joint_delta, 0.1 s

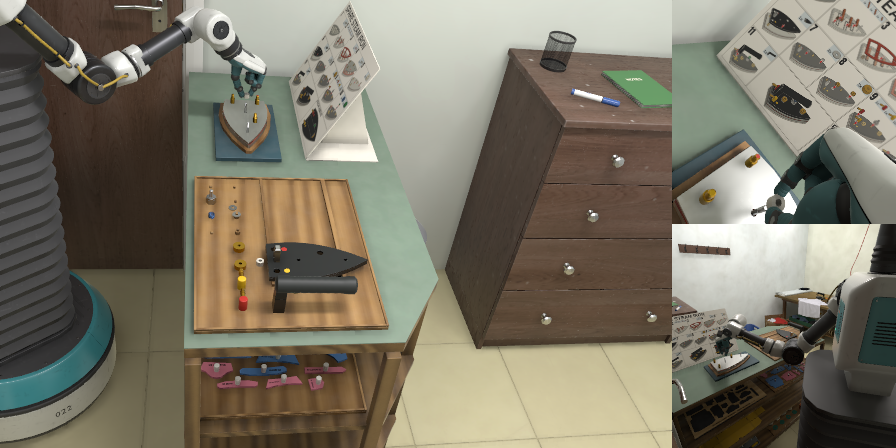R joints 32 1 79 -8 -74 15, 608 -264 100, 0 1 -100, 96 -27 0, 3, tips 15 33 124, 16 58 125, 6 45 62, -10 42 56, -22 41 51. Torso joints 405. Base. Camera -467 -1517 979, 61 50 -61, 70 -70 13

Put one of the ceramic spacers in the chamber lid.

R495500490499516503497t501512496i502488495m500500500r500500500l500500500 B500500500
